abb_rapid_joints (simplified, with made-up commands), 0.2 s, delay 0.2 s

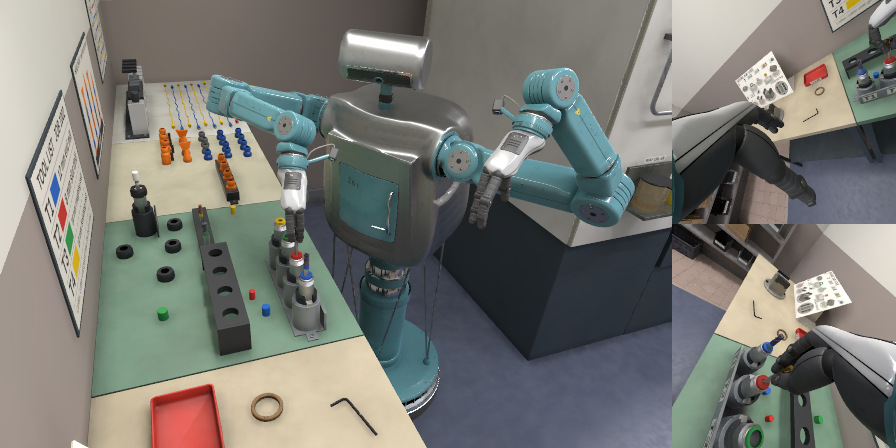R joints 120 14 -93 101 79 -65 56, 489 67 1035, 0 0 -100, 79 61 0, 0, tips 15 40 124, 24 54 126, 7 53 125. L joints 33 90 37 120 102 -109 32, 339 411 1181, 0 0 -100, -100 0 0, 96, tips 15 12 123, 21 -106 124, 4 -106 125. Torso joints 234. Base. Camera 1115 686 1604, -66 -54 -52, -65 76 4
T_ROB_R: MoveAbsJ [120.3,13.9,-92.6,101.4,78.5,-65.4,56.3], v10, fine, tool0;
T_ROB_R: g_MoveTo 0.0;
T_ROB_R: Set_thumb [15.3,40.0,124.1];
T_ROB_R: Set_index [23.7,53.6,125.6];
T_ROB_R: Set_middle [6.8,53.3,125.3];
T_ROB_L: MoveAbsJ [33.3,90.4,36.8,120.0,101.8,-108.8,32.1], v10, fine, tool0;
T_ROB_L: g_MoveTo 96.0;
T_ROB_L: Set_thumb [15.1,12.0,123.1];
T_ROB_L: Set_index [21.2,-105.7,124.2];
T_ROB_L: Set_middle [4.1,-106.2,125.3];
Set_torso [233.5];
Set_base [0.0,0.0,0.0];

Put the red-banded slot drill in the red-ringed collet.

T_ROB_R: MoveAbsJ [120.1,13.8,-92.7,101.4,78.3,-65.3,56.4], v10, fine, tool0;
T_ROB_R: Set_thumb [15.6,45.2,122.4];
T_ROB_R: Set_index [22.8,50.1,124.4];
T_ROB_R: Set_middle [6.6,50.8,124.2];
Set_base [0.1,0.2,0.0];
